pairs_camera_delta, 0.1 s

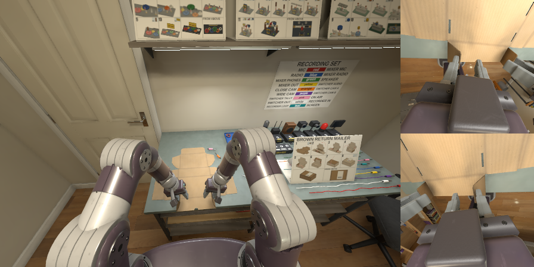R 49 330 717, -28 75 60, 96 17 23, 41. L -95 336 708, 28 73 63, 96 -26 -12, 40. Base. Head -5 40. Camera 788, 0 -77 -64

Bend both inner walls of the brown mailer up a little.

R: position x=+27 y=-22 z=-1 rotation rx=+0.2 ry=+2.9 rz=-3.4 | L: position x=-29 y=-20 z=-4 rotation rx=-0.5 ry=-2.8 rz=+3.8 grip=-1 | base forward=+0 left=+0 turn_left=+0.0
